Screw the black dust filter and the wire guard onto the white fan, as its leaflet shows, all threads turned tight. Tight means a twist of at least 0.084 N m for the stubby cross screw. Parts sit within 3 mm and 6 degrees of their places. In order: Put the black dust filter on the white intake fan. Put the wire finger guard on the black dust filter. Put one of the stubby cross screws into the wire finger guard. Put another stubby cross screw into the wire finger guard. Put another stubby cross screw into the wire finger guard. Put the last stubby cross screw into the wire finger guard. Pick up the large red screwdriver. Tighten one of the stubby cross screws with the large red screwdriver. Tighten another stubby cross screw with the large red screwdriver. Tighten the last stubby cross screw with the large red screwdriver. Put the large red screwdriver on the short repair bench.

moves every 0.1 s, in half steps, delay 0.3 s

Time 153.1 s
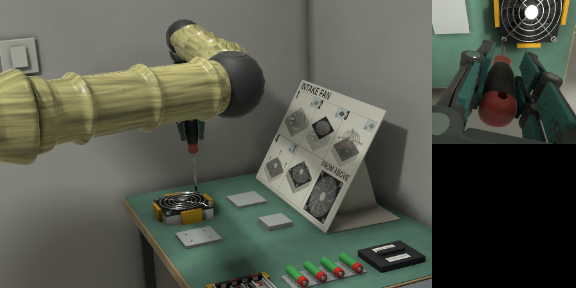C516 R480608653501600501400501505031e504556535

Re499510501
hold
hold
R500494497501488501500
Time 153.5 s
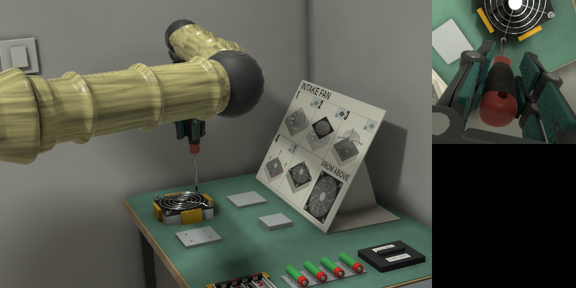C516 R480608653501600500410501543031e504556536

R502486496501472501500
R501478499499466501500e500488500
R500474497500464500500e500492503
R505474496500448500500e503486497
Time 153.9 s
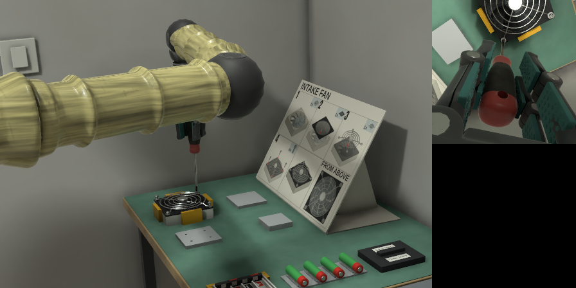C516 R480608653500600501409500541031e504557536

R511478488500432500500e509484486
R513488478500416500500e514492482
R515496471501404499500e520496474
R515498468501398499500e522500470
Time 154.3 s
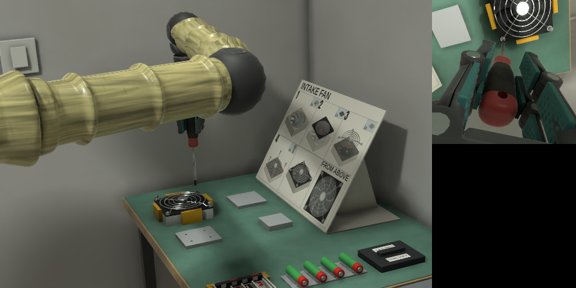C516 R480604653500600500402500517031e505554535

R515498471500398500500e519496473
R515500471500398500500e517496477
R514500474500398500500e516500478
R513500475500398500500e514500477
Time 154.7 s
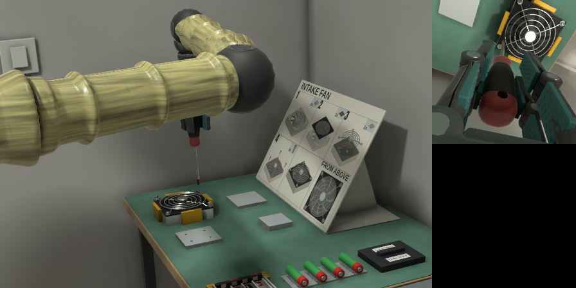C516 R483601647500600501416500446031e509553530

R511498477500398500500e513496481
R507498478500396500500e513494478
R506502476500398500500e513500478
R507496475502398499500e513496481
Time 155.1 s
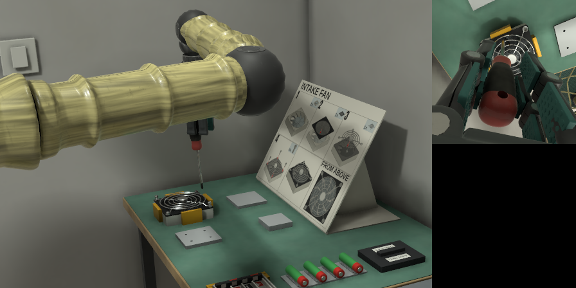C516 R487602641500600500476500403031e512553524

R506500476500400500500e511502479
R506498479500408500500e510500484
R503500482500420500500e510500481
R500510482500442500500e508508485
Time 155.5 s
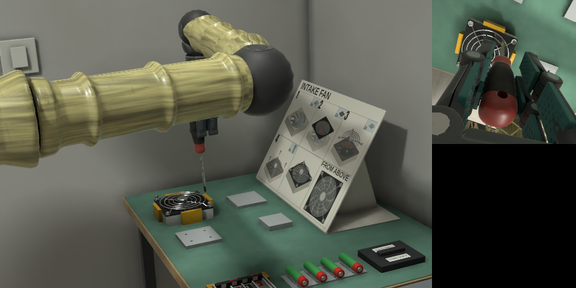C516 R488602636500600500551500414031e515552519

R501510486500464500500
R498508491500482500500
hold
hold
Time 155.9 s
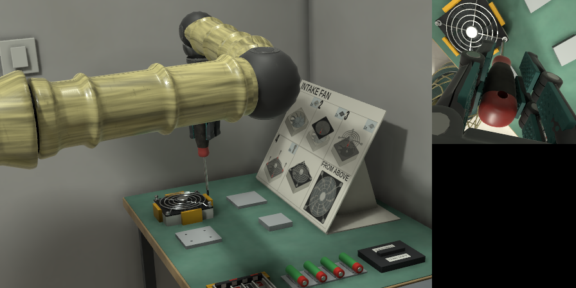C516 R489602632500600500590500456031e517553515

hold
R501504502500516500500
R504508502500534500500e500504500
R503506500500552500500e500508500
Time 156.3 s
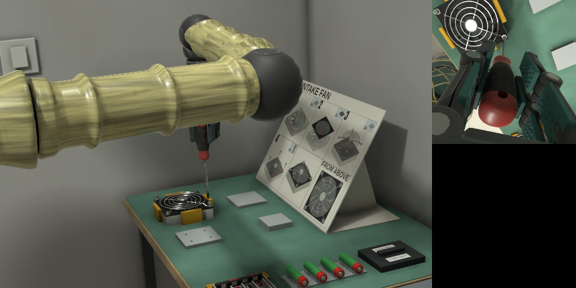C516 R489603631500600500593500464031e518553514

R501502499500564500500
R503498497500570500500e500504500
R504498499499570501500
R501500499500570500500e502504496
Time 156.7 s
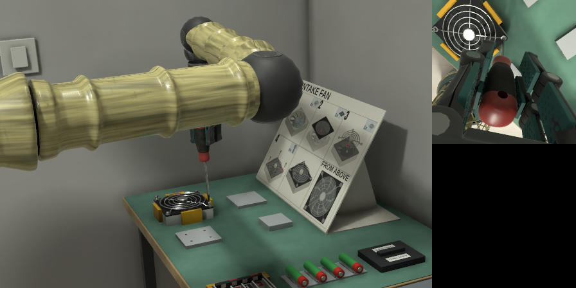C516 R489605631500600500578500438031e518554514

R503500497500566500500
R500502497500548500500
R499502499500528500500e500502500
R496510498
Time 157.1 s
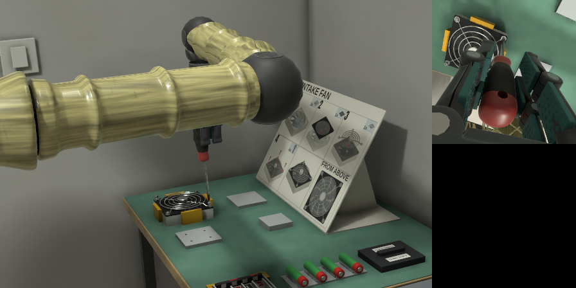C516 R490605631500600500542500409031e518554514

R500512500500508500500
R501508499500534500500e500508500
R501504499499564501500e500510497
R499504496500578500500e502506496
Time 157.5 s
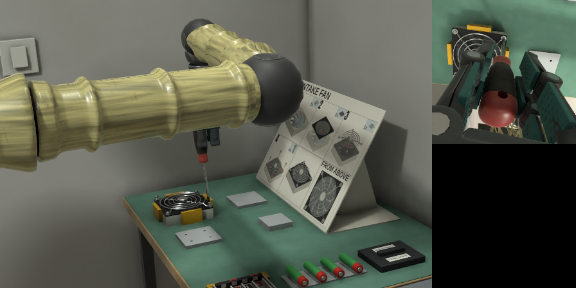C516 R490606630500600500519500402031e518555514

R498504494500578500500e502508496
R498504494500580500500
R499504496499580501500e500506500
R497504497499580501500
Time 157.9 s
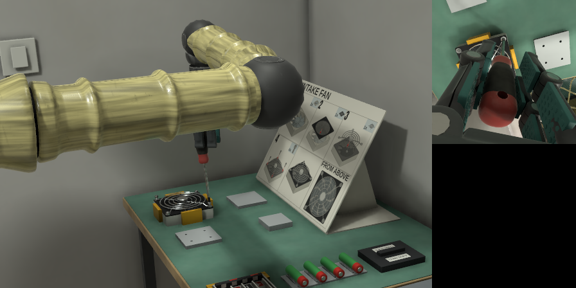C516 R490606630500600500480500402031e518556513

R497504497498580501500e500506500
R497504497499580501500e500510497
R496504498499580501500e499512501
R496504498498582501500
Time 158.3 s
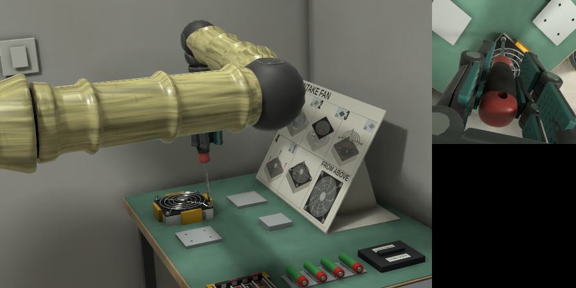C516 R490607629500600501423501436031e518556513

R496504498498580501500e500508497
R494502500499578501500e499510501
R494502500499578501500e499510501
R496502501498580501500
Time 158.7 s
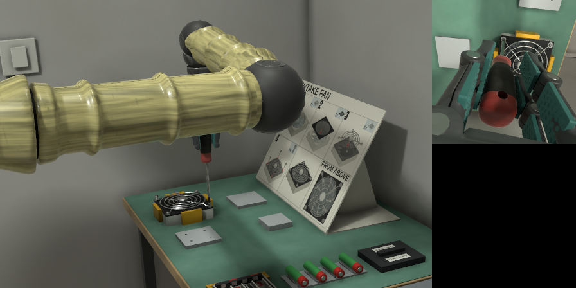C516 R489607629500600501401501483031e518557512

R494502502499580501500e499508499
R494502502499578501500
R497502500500578503500e499512501
R497502503500578503500
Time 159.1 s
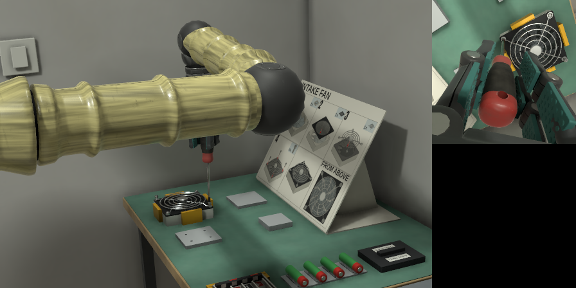C516 R488607629501600501409500541031e518558513

R497502503500580503500e497512505
R497502505498580501500e495514507
R497502505499580501500
R500502503500580503500e498508501
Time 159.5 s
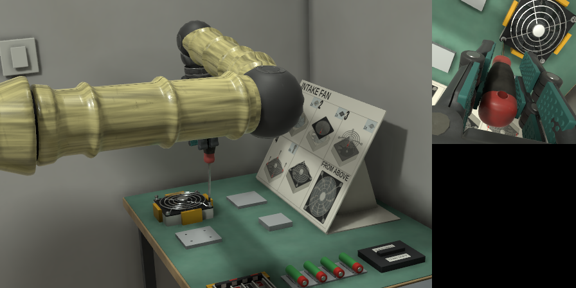C516 R487607629501600500454500589031e518560513

R498502501501580502500e498514501
R497502503500580500500
R500502506499574501500e497508503
R501502501500546503500
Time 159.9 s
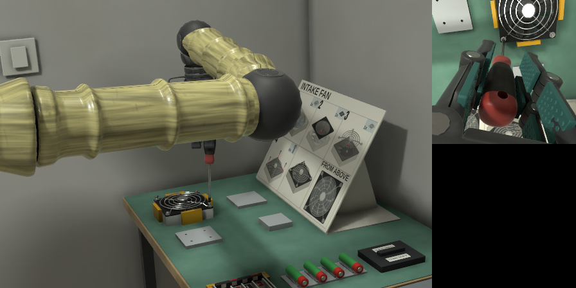C516 R487607630500600500512500599031e517561514

hold
hold
hold
R497496503497482500500
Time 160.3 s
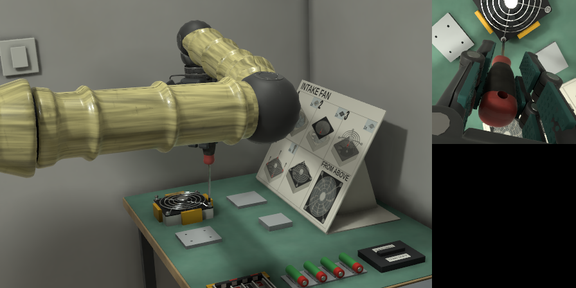C516 R488607631500600500553500585031e517562515

R500490500499462501500e500494500
R497488497500440500500e502494499
R497494497500422500500e503494492
R499498496500414500500e502494499
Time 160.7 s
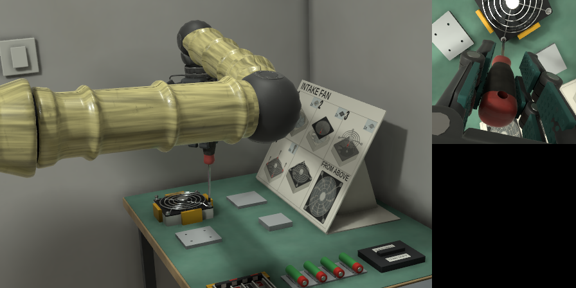C516 R487607631500600500549500587031e517562515

R500498497500412500500
R502500496500412500500e503494495
R500498494501412499500e503496495
R500500494502412499500e503496495
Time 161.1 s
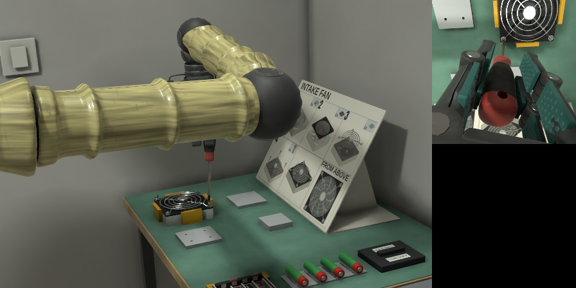C516 R487605630500600500489500599031e517561515

R503498497500412500500e501494499
R504498499500412500500e501492499
R504498499500412500500e502492499
R503498497501412499500e501494499
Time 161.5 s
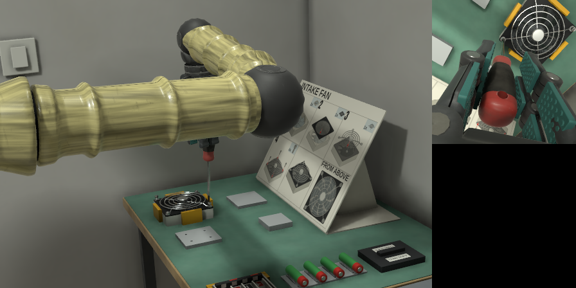C516 R488605629500600500431500572031e518559513

R503500497502414499500e502496499
R506500500500414500500e502494496
R506500500500412500500e500496503
R504498502500412500500e500496500
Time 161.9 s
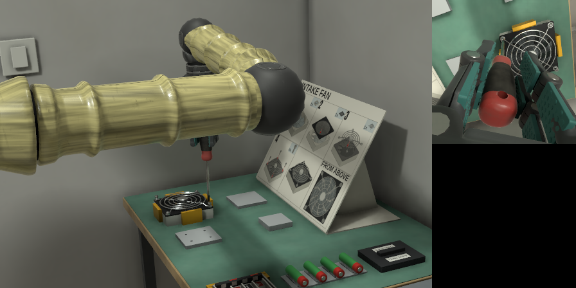C516 R488605629500600500401500515031e518558513

R501498501501412499500e500492503
R501498501501412499500e500492503
R501500501501412499500e500496503
R502498506500414500500e498494504
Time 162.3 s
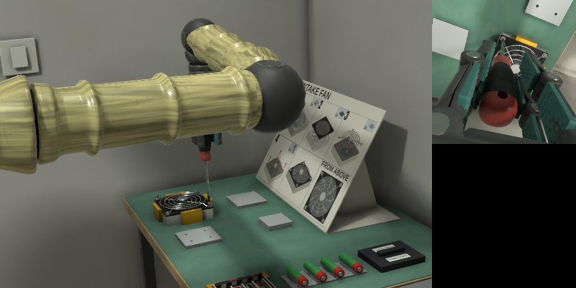C516 R490605629500600500413500451031e518557513

R501498504500412500500e498494504
R500498503502412499500e498500504
R500500503501412499500
R500500506500414500500e497496508
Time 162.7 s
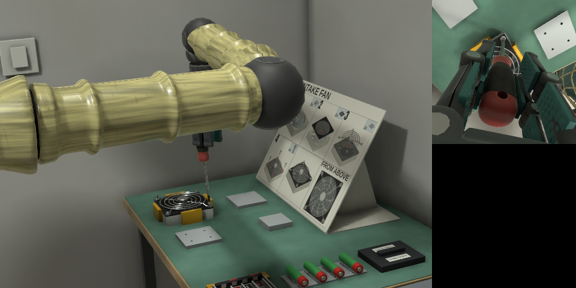C516 R490605629500600500460500408031e518556513

R500500506500414500500e497500508
R497498505500412500500e499498501
R494498502501412499500e500494500
R496500501501412499500e500498500
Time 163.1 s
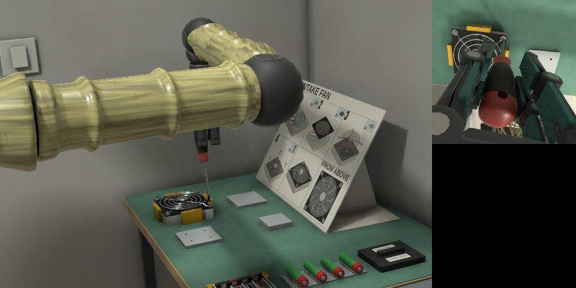C516 R490605630500600500525500403031e518555514

R497500503500418500500
R497498503500442500500e498498504
R497502500500466500500
R499508499500486500500
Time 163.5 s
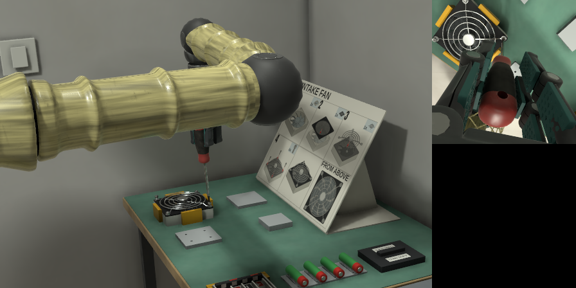C516 R490605631500600501579500438031e518555514

R500510500500502500500
R500508500500538500500e500506500
R503504500499574501500e500508497
R504504499499590501500e500508500
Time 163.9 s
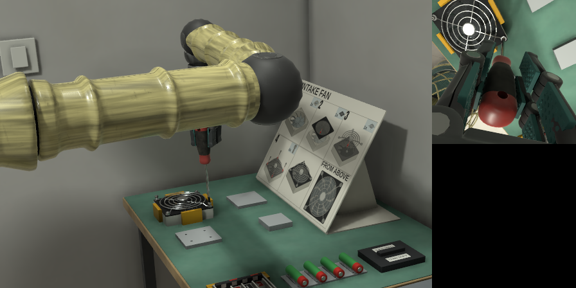C516 R489607631500600500590500457031e518554514

R502504496500594500500e502506496
R500504494500594500500e503508492
R500504494500592500500e502508496
R502504496499592501500
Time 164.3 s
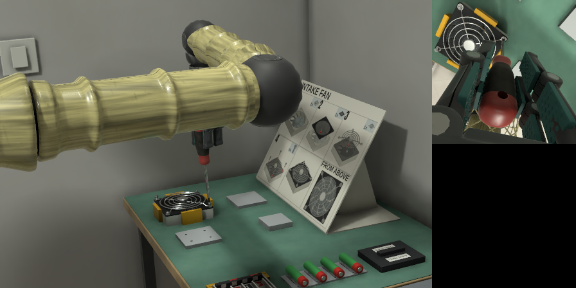C516 R490607631500600500556500417031e517555514

R500504497499592501500e500504500
R499504496498594501500e500510500
R498504494500594500500e502510496
R496502495500594500500e502506496
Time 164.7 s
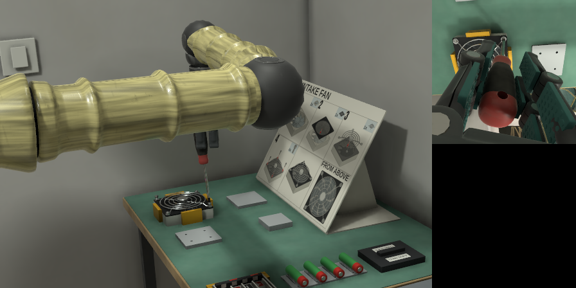C516 R490607630500600501491501400031e518556513

R497502497499592501500e500504500
R496502498498592501500e498510501
R496502498499592501500
R496502498499592501500e499508501
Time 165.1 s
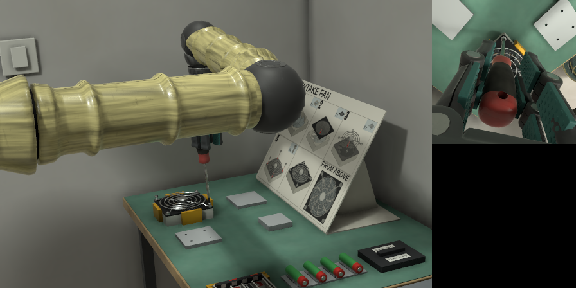C516 R490607629500600501430501429031e518557513

R497502497500592503500
R494502500499592501500e499510501
R494502500499592501500e497512505
R494502502499592501500e497514503
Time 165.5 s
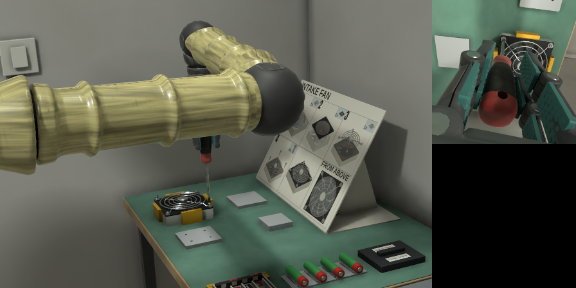C516 R489607629500600500402500482031e518558513

R496502501500592503500
R496502501500592503500e499510501
R496502504499592501500e497512503
R496502504499590501500e497512503
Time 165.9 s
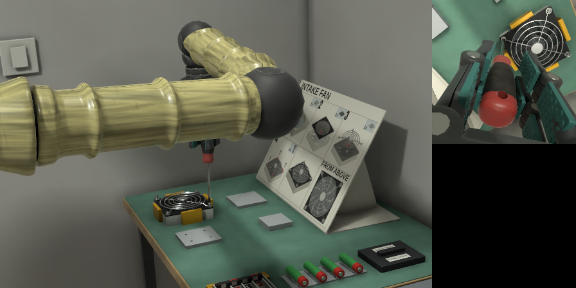C516 R488607629500600500417500556031e518560513

R497502505498590501500e495512507
R500502503500592503500
R500502503500586503500e497510505
R497502503500552500500
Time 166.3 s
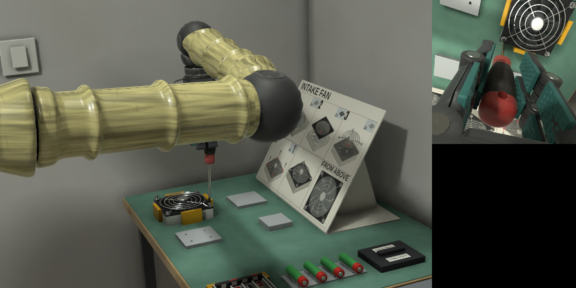C516 R488607629501600500463500593031e517562514

R497502500500520500500
hold
hold
R498502504499536501500e497504505
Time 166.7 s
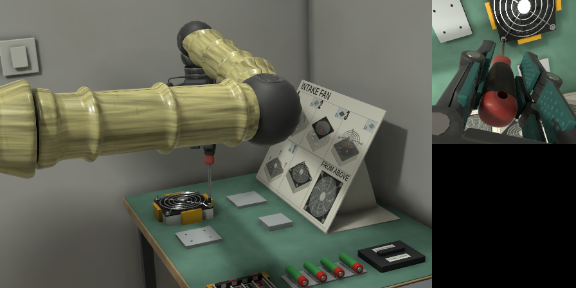C516 R487607630501600500521500598031e517563515

R498502504499568501500e495508510
R498502504499550501500
R497502500500518500500
R497502500
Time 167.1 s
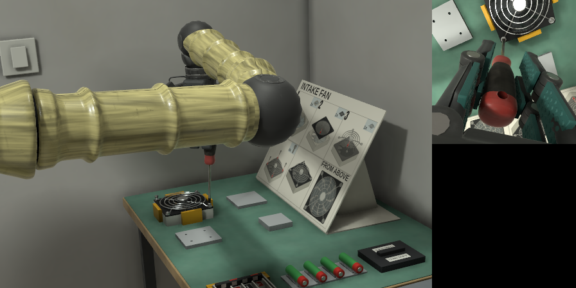C516 R488607630500600501532499595031e517563514

hold
R500500503499496501500
R499496501499482501500
R500490497501464501500e503496495
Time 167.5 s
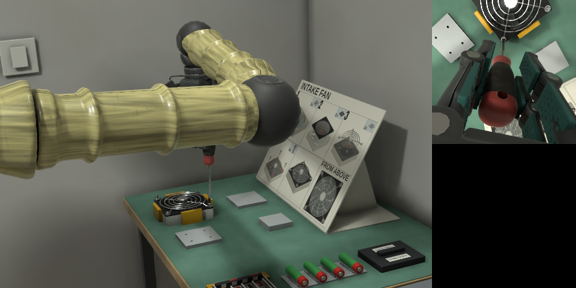C516 R487607630501600500553499585031e517564515

R499488496501436501500e503496495
R499492496500410500500e501494499
R500498497500400500500e503490495
R500500497500398500500e503492495
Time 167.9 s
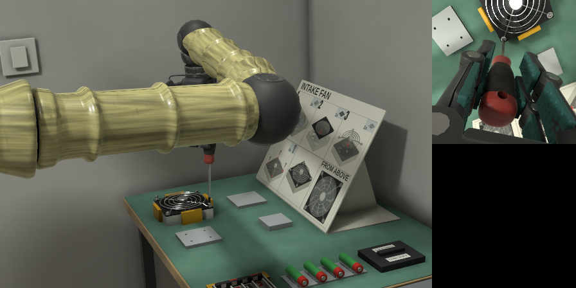C516 R488606630500600500536500593031e517563515

R502498496500398500500e503490495
R502500493502400499500e505488493
R503500495502400499500e503492497
R501500499499398499500e500496500
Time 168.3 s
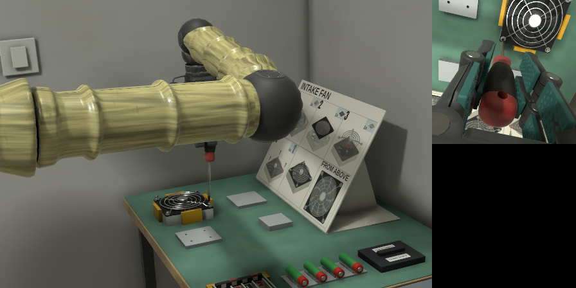C516 R488606630499600500462500593031e517561514

R501498501499398499500e500492500
R504498502500398500500e502488499
R506498500500398500500e503492492
R504498499501398499500e501494499
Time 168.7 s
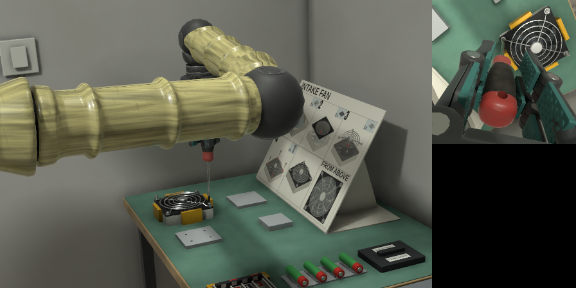C516 R488606629500600500409500542031e518560513

R501500499501398499500e501494499
R504500502500396500500e500496500
R504498504500396500500e500492500
R501500504500398500500e498496504
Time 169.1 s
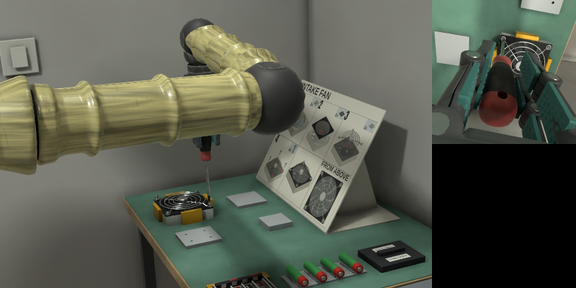C516 R489606629500600500403500476031e518558513

R500498503501398499500e500498500
R500498503501398499500e500496500
R501500504500398500500e498494504
R498500504500398500500e498494504
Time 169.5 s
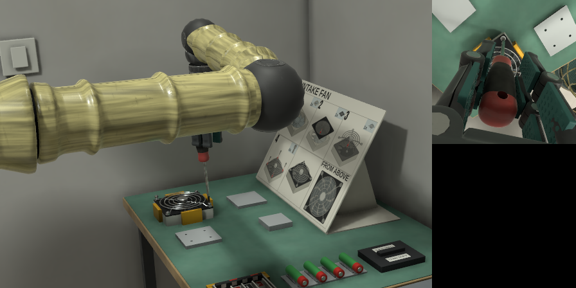C516 R490606629500600500447500415031e518557513

R497498505500398500500e498494504
R497498503501398499500e498494507
R498498504500398500500e498494504
R498498504500402500500e498492504
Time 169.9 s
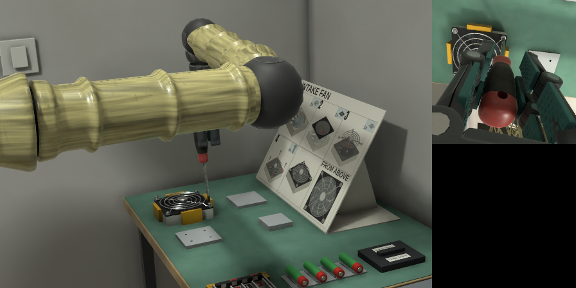C516 R490606630500600500520500402031e518556514

R497502503500434500500
R496502501500466500500
R497506500500486500500e500508497
R500510500500502500500
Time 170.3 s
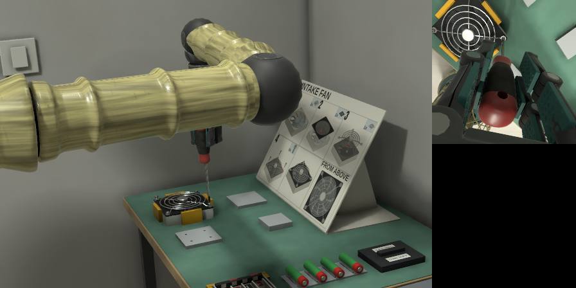C516 R490606631500600500585500447031e517555515

R501510499500540500500e500510500
R501504499500578500500e502506496
R502504496500598500500e502510496
R502504496500600500500
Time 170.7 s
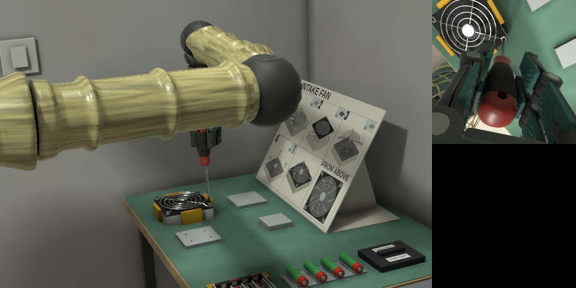C516 R489607631500600500588500452031e517555515

R503504497499600501500e502506493
R503504497499600501500e502512493
R502504496499602501500e502508496
R499504493500602500500e502510496
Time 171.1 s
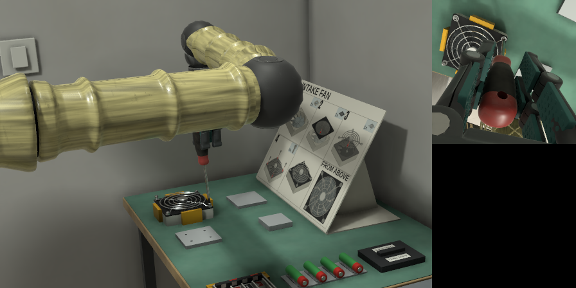C516 R490607631500600500544500410031e518556514

R498504494500602500500
R499504496498600501500e500506500
R497502497498600501500e500508500
R496502495498600501500e500508500
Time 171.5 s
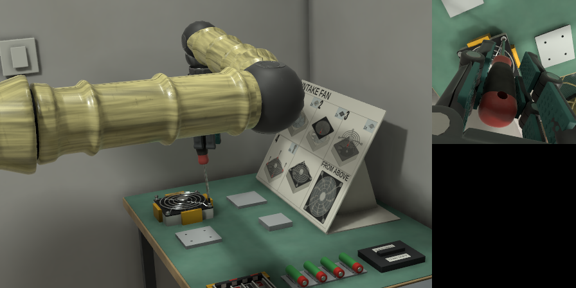C516 R490607630500600501463501407031e518558513

R496502498498600501500e498510501
R496502498498598501500e498510501
R494502500498600501500e498508501
R494502500499602501500e499508501
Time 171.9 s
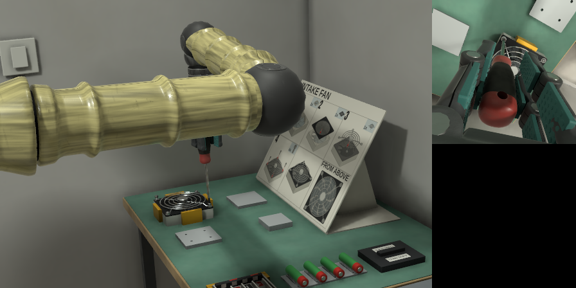C516 R489607629500600501410501456031e518558512

R496502498500600503500e499512501
R497502500500598503500e499510501
R496502501500600503500e497512505
R494502502499598501500e497512503
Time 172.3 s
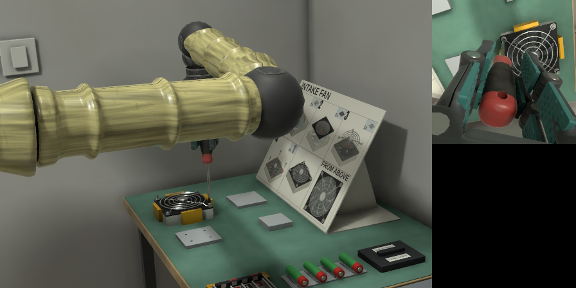C516 R488607629501600500404501529031e518560513

R496502504499600501500e495512507
R497502503500598503500e497510505
R498502504500598503500e497512503
R500502503500598503500e497514503
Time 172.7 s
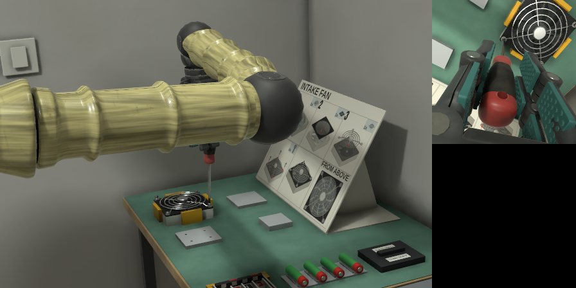C516 R488607629501600500449500586031e518562513

R501502504500600503500e497512503
R500502506499592501500e495510507
R497502503500556500500
R498502501500520500500
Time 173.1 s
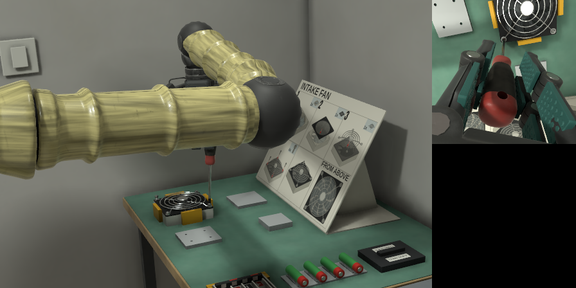C516 R488607630500600500511500599031e517564514

hold
hold
R497496500500482500500
R499490499500462500500
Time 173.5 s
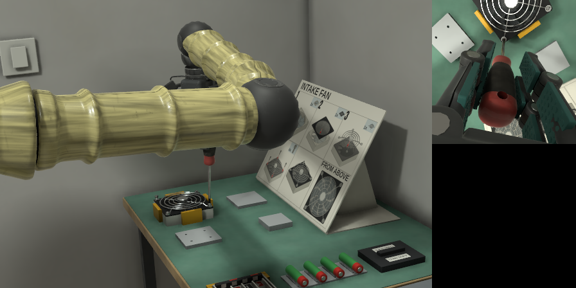C516 R488607631500600500553500585031e516565515

R500488497501434501500e509442495
R500494494501412501500e510426491
R498494494501402499500
R499498496502398499500e503484495
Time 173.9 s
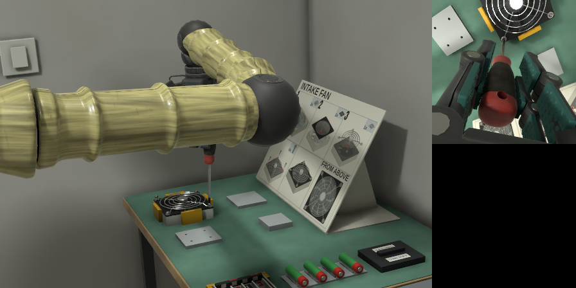C516 R488607631500600500541500591031e517563515

R503500497500398500500e502502496
R505500496500398500500e502498499
R503498497500400500500
R500498500499400499500
